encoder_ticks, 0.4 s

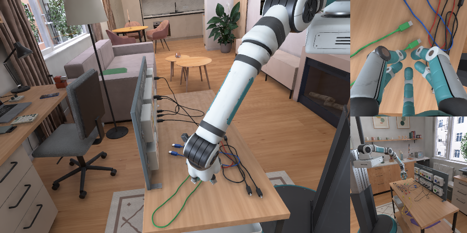R joints -63 92 46 153 -69 77, 404 443 877, 20 -55 -81, -98 -9 -18, 24, tips 0 -20 146, 20 -6 146, 12 16 146, -12 17 146, -19 -6 147. Torso joints 943. Base. Camera 186 963 1410, 45 -75 -48, -88 -47 -9
1330,3099,2577,3788,1258,2924,24,0,-20,146,20,-6,146,12,16,146,-12,17,146,-19,-6,147,943,0,0,2048

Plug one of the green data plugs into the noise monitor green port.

1332,3150,2506,3802,1241,2922,24,0,-20,147,19,-7,146,12,16,146,-11,16,147,-20,-6,147,943,0,0,2048
